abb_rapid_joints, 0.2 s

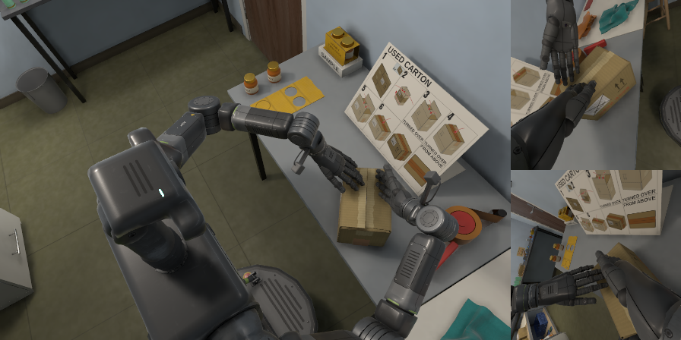R joints 42 18 -30 79 86 -79 54, 480 0 222, -54 82 -21, 73 33 -60, 28, tips 55 104 74, 26 141 101, 5 153 103, -17 144 98, -38 124 84. L joints 57 39 -64 105 63 -73 5, 437 112 144, -11 16 -98, -58 79 20, 31, tips 55 -104 74, 27 -143 96, 4 -157 96, -17 -145 98, -40 -123 85. Torso joints 357. Base. Camera 89 -280 1123, 17 48 -86, 83 -54 -14
T_ROB_R: MoveAbsJ [42.1,18.3,-30.4,79.1,85.5,-78.8,54.5], vmax, fine, tool0;
T_ROB_R: g_MoveTo 27.9;
T_ROB_R: Set_thumb [55.4,103.7,74.5];
T_ROB_R: Set_index [26.1,140.7,100.5];
T_ROB_R: Set_middle [4.7,152.6,102.8];
T_ROB_R: Set_ring [-16.9,144.4,98.3];
T_ROB_R: Set_little [-37.5,123.8,84.2];
T_ROB_L: MoveAbsJ [56.5,39.5,-64.3,105.4,63.5,-73.3,4.8], vmax, fine, tool0;
T_ROB_L: g_MoveTo 31.1;
T_ROB_L: Set_thumb [55.4,-103.8,74.1];
T_ROB_L: Set_index [27.0,-143.4,96.4];
T_ROB_L: Set_middle [4.2,-156.5,95.9];
T_ROB_L: Set_ring [-17.4,-145.0,97.6];
T_ROB_L: Set_little [-39.9,-122.6,85.4];
Set_torso [356.8];
Set_base [0.0,0.0,0.0];

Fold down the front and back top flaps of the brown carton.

T_ROB_R: MoveAbsJ [42.0,17.7,-30.3,77.4,86.7,-79.6,53.9], vmax, fine, tool0;
T_ROB_R: g_MoveTo 28.5;
T_ROB_R: Set_thumb [56.1,104.0,73.9];
T_ROB_R: Set_index [26.4,143.4,97.0];
T_ROB_R: Set_middle [4.7,153.5,101.9];
T_ROB_R: Set_ring [-19.9,141.4,101.3];
T_ROB_R: Set_little [-41.5,121.8,85.2];
T_ROB_L: MoveAbsJ [56.6,39.2,-64.2,105.0,63.9,-73.4,4.7], vmax, fine, tool0;
T_ROB_L: g_MoveTo 31.3;
T_ROB_L: Set_thumb [56.0,-103.6,74.1];
T_ROB_L: Set_index [27.0,-143.6,97.1];
T_ROB_L: Set_middle [3.2,-157.5,93.9];
T_ROB_L: Set_ring [-17.3,-145.0,97.7];
T_ROB_L: Set_little [-39.9,-122.7,85.3];
Set_base [0.1,0.2,0.0];
